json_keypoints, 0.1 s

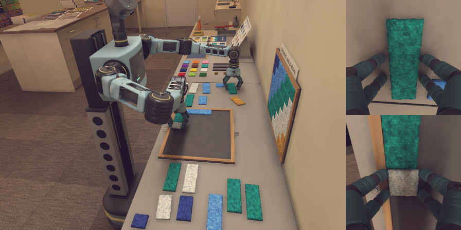R 302 -71 24, -9 0 -100, 100 0 -9, 43, tips 19 -29 131, 19 30 131, -19 30 131, -19 -29 131. L 579 374 15, 0 0 -100, -100 -9 0, 52, tips 19 34 131, 19 -34 131, -19 -34 131, -19 34 131. Base. Camera 516 -1057 711, -19 82 -53, 98 18 -7
{"right": {"points": [312.3, -71.0, 143.6, 270.6, -71.3, 26.8, 333.5, -71.4, 21.4], "thumb": [18.5, -29.2, 130.7], "index": [18.6, 30.1, 131.1], "middle": [-18.6, 29.8, 131.0], "ring": [-18.6, -29.5, 130.9]}, "left": {"points": [579.2, 374.4, 134.6, 542.8, 371.1, 14.8, 614.4, 377.8, 14.5], "thumb": [18.6, 33.9, 131.0], "index": [18.6, -34.2, 131.0], "middle": [-18.6, -34.4, 131.0], "ring": [-18.6, 33.6, 131.0]}, "base": [0.0, 0.0, 0.000]}

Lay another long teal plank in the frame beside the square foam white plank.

{"right": {"points": [312.3, -70.8, 143.5, 278.1, -71.0, 25.9, 326.0, -71.1, 21.9], "thumb": [18.5, -25.8, 130.0], "index": [18.6, 25.1, 130.6], "middle": [-18.6, 24.9, 130.5], "ring": [-18.6, -24.7, 130.4]}, "left": {"points": [579.0, 374.5, 134.7, 543.6, 371.2, 14.9, 613.6, 377.8, 14.6], "thumb": [18.6, 31.5, 131.0], "index": [18.6, -31.6, 131.0], "middle": [-18.6, -31.7, 131.0], "ring": [-18.6, 31.2, 131.1]}, "base": [0.1, -0.1, 0.000]}
